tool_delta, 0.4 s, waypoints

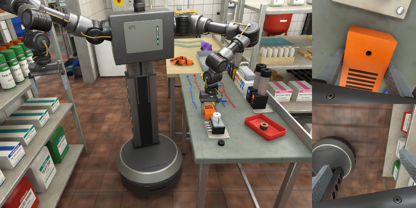R -482 400 858, 0 100 0, -97 0 -25, 110. L 266 639 997, 0 100 0, -100 0 2, 60. Base. Camera 660, -2 50 86, 100 4 0

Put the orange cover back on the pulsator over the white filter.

R500500500 L500500477500500500492 B500500500
